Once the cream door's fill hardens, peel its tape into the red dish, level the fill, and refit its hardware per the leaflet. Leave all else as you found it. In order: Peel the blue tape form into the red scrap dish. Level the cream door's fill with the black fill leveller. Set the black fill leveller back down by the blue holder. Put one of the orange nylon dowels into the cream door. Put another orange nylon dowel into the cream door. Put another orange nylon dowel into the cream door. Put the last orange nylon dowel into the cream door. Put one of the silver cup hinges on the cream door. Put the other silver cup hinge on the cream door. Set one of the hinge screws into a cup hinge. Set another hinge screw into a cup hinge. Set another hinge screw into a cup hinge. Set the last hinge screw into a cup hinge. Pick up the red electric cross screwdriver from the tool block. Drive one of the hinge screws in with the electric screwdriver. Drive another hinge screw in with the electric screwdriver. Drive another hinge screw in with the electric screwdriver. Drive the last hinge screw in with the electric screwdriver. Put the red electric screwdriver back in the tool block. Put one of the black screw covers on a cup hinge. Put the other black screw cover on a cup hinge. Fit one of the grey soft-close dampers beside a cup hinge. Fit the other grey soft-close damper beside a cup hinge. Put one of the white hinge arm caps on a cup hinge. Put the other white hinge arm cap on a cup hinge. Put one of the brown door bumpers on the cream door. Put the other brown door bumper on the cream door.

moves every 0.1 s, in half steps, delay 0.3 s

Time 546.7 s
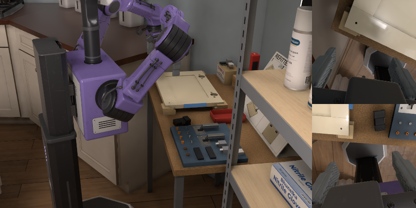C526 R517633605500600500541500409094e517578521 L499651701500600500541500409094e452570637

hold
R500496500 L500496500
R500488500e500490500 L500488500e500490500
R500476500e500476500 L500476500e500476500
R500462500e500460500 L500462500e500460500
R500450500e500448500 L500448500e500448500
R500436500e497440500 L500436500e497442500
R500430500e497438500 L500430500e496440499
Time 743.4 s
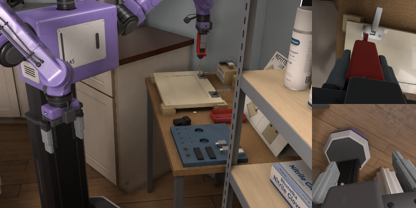C526 R439642479500600500433500425094e384523484 L560640711500600501516501401046e524545647

L500520500
hold
L499520501
hold
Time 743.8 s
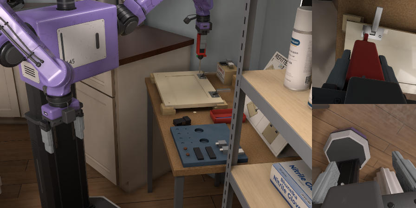C526 R439642479500600500433500425094e384523484 L560640711500600501516501401046e524545647

hold
hold
hold
L501522501
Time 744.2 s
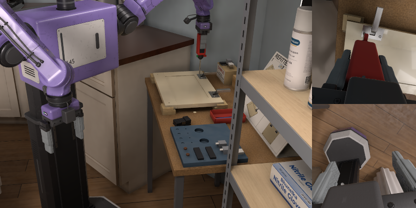C526 R439642478500600500433500425094e384523484 L560640711501600501517501401046e524545647

hold
hold
hold
hold
L499518501499500501500
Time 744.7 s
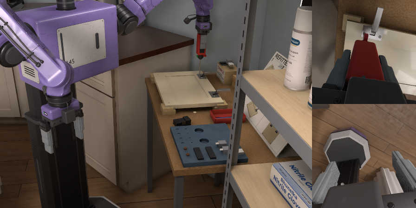C526 R438642478500600500433500425094e384523484 L560640711500600501517501402046e524546647

L499516501499498501500
L499512501499496501500
L500506500
L501486499
L506462491
L523444466
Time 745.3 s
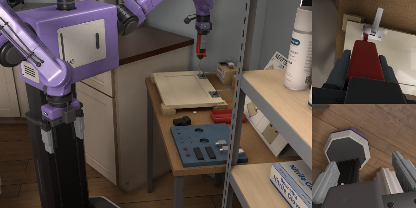C526 R439642479500600500433500425094e384523484 L560640711500600501518500402046e524545647

L542432435
L555448405500502500500
L566468391
L575486385e517490432
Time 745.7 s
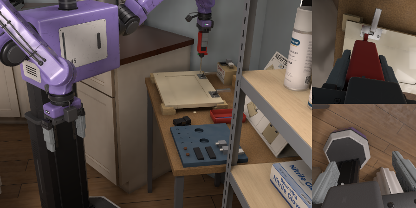C526 R439641479500600500433500425094e384523484 L563635708500600500519500402046e524542643

L582496387499502501500e520500435
L584500389e522508441
L590498392e524516450
L597496399e527526462
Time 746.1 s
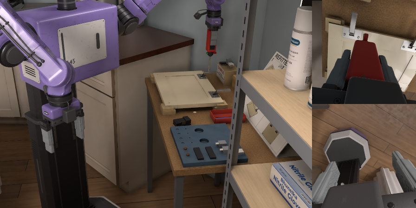C526 R439641479500600500433500425094e384523484 L574631691499600500518500402046e526539633

L606496408499502499500e531538474
L616498420
L620500433
L626500444499502499500
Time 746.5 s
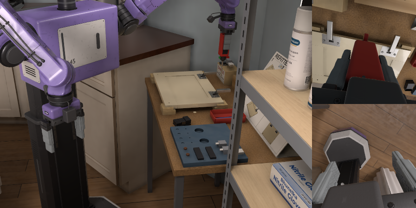C526 R439641479500600500433500425094e384523484 L588631676499600500518500402046e530543626

L621498454
L607498466
L585496480
L554496491
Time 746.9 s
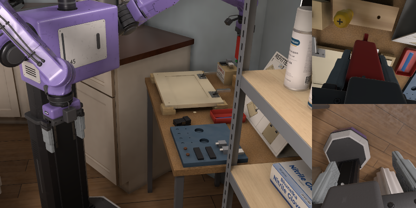C526 R439641479500600500433500425094e383524484 L607631666498600499516500401046e536555628

hold
L508494503
hold
hold
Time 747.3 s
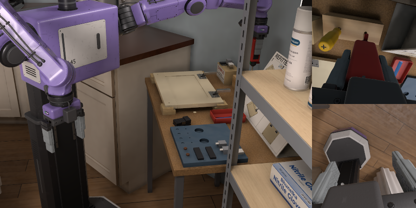C526 R439641479500600500433500425094e383524484 L618631663499600499516499401046e540570634

hold
L494506492
L489514486503498500500
L486522486
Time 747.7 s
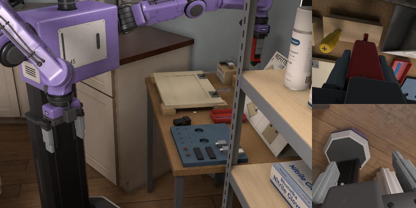C526 R439641479500600500433500425094e384524484 L618631663499600499516499401046e540571635

L489528492
L493542496501498499500
L497556500
L499564501
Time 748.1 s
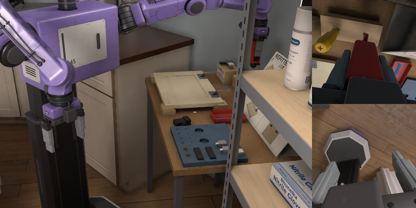C526 R439641479500600500433500425094e384524484 L617634662499600500517500401046e540567631

L499564501
L499554499
L499544499
L499528499
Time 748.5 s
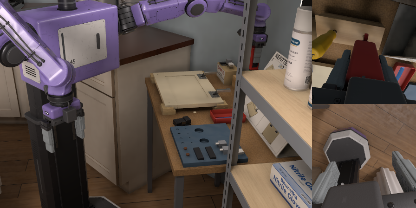C526 R439641479500600500433500425094e384524484 L616643662500600500518500402046e540570630

hold
hold
hold
hold
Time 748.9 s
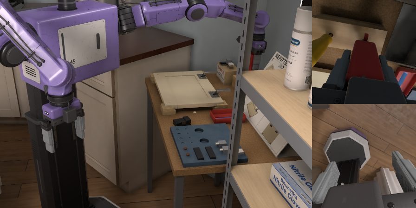C526 R439641479500600500433500425094e384524484 L616649661500600500518501402046e541573630

L499498499500500500518
L500498500
hold
hold
hold
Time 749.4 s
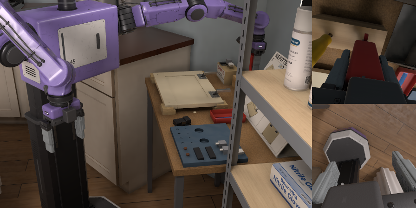C526 R439641479500600500433500425094e384524484 L616649661500600500518500402064e541573630

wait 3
L500474500
L500444500
L499406499
L496384493e489438489
